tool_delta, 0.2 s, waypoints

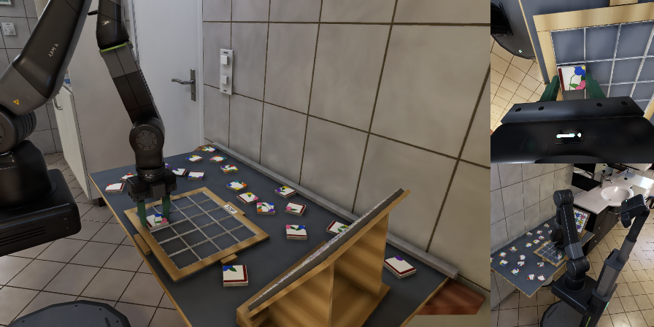R -218 456 681, 0 100 1, 79 0 61, 50. Base. Camera 500, 2 40 92, 100 -4 0

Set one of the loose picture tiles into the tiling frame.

R501500506500500500495 B500500500
